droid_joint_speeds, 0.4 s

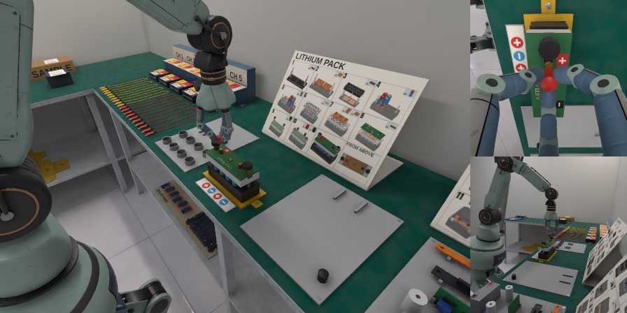R joints -4 6 111 -1 52 36, 403 29 134, 0 0 -100, 85 -52 0, 13, tips 0 -13 146, 12 7 146, -14 8 146. Torso joints 179. Base. Camera 73 -491 490, 48 67 -57, 79 -62 -5

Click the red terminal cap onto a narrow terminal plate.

[-0.01, 0.09, 0.06, -0.02, -0.15, 0.03, 1.00, 0.000, 0.000, 0.000, 0.000, 0.000, 0.000, 0.000, 0.000, 0.000, 0.000, 0.000, 0.000, 0.000]
